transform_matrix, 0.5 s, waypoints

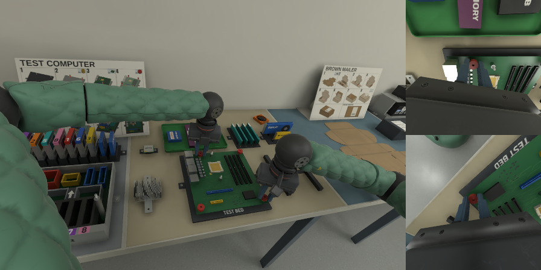R 495 -110 851, 0 0 -100, 47 88 0, 20. L 712 58 851, 1 1 -100, -23 -97 -1, 20. Base. Camera 208 247 1380, 72 -27 -64, -23 -96 14
right matrix: -0.882 0.471 0.000 0.495 0.471 0.882 0.003 -0.110 0.001 0.003 -1.000 0.851; gripper: 0.020
left matrix: 0.973 -0.230 0.006 0.712 -0.230 -0.973 0.006 0.058 0.005 -0.007 -1.000 0.851; gripper: 0.020
base: 0.000 0.000 0.000

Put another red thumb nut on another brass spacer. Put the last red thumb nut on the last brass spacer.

right matrix: -0.883 0.470 0.000 0.494 0.470 0.883 0.003 -0.110 0.001 0.003 -1.000 0.850; gripper: 0.035
left matrix: 0.973 -0.230 0.007 0.712 -0.230 -0.973 0.005 0.057 0.005 -0.006 -1.000 0.850; gripper: 0.016
base: 0.000 0.000 0.001
